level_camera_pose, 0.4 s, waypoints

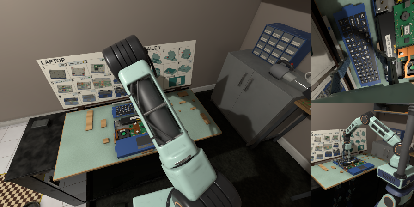R -126 642 599, 1 100 0, 27 0 -96, 94. Base. Camera 686, 0 72 69, 100 0 0
R469660400501600500527500404094 B500500500

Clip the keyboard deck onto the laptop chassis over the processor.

R469662400
